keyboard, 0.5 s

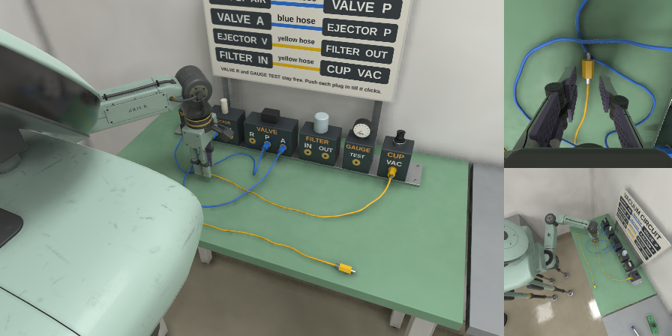R -162 658 799, -3 100 9, 38 -7 92, 29. Base. Camera 699, -4 65 76, 100 6 0

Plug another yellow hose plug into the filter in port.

> f19 w2 k3 j1
